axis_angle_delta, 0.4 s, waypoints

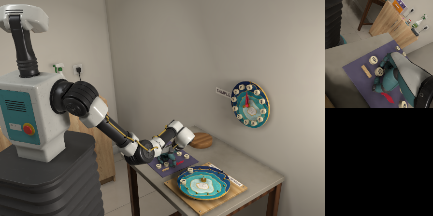R 440 -335 800, 1 1 -100, 23 97 1, 23, tips 16 21 106, 17 73 107, 7 44 74, -10 40 66, -21 39 59. Base. Camera -821 -797 1729, 85 32 -41, 34 -94 -4

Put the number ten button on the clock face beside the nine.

position: 0.0 0.0 0.0; rotation: -0.09 1.00 0.01 0.6; gripper: 1.8; thumb: 0.0 0.3 0.0; index: 0.0 -0.5 0.0; middle: 0.0 0.0 0.0; ring: 0.0 0.1 -0.1; little: 0.0 0.0 0.0
base: 0.0 0.0 0.0
